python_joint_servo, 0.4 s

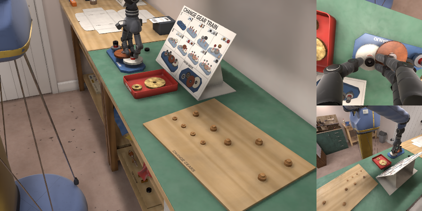R joints 95 5 -112 107 -67 -1 82, 594 145 939, -1 1 -100, -32 95 1, 32, tips 0 -28 177, 15 26 178, -15 27 178. Torso joints 819. Base. Camera 317 -1288 1571, 23 81 -54, 96 -27 1
arm.servo_j([1.666, 0.088, -1.963, 1.868, -1.166, -0.017, 1.435])
arm.gripper.move(0.032)
arm.move_thumb(0.000, -0.028, 0.177)
arm.move_index(0.015, 0.026, 0.178)
arm.move_middle(-0.015, 0.027, 0.178)
torso.move(0.819)
base.move(0.000, 0.000, 0.000)

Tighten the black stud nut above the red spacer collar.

arm.servo_j([1.707, 0.069, -2.010, 1.872, -1.112, 0.007, 0.713])
arm.gripper.move(0.031)
arm.move_thumb(0.000, -0.027, 0.176)
torso.move(0.818)
